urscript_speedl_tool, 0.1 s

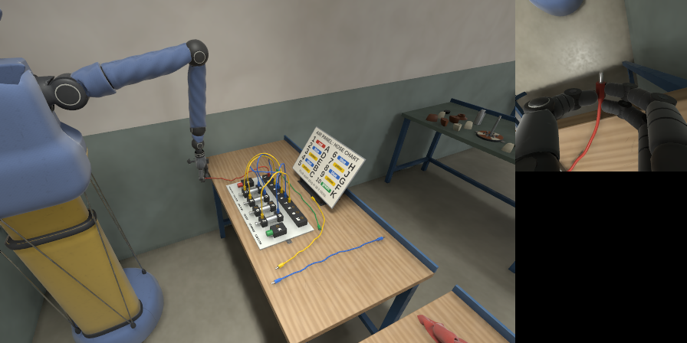R -379 998 1373, 0 100 -1, -4 1 100, 7, tips 0 -17 159, 15 14 161, -15 11 161. Base. Camera 1847, -1 57 82, 100 2 0

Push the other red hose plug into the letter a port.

speedl(in_tool([0.004, 0.003, 0.006, -0.04, -0.06, 0.00]), a=5)
rq_move(255)
set_thumb([0.000, -0.012, -0.004])
set_index([0.000, 0.021, -0.002])
set_middle([0.000, 0.022, 0.003])
set_base([0.000, 0.000, 0.00])
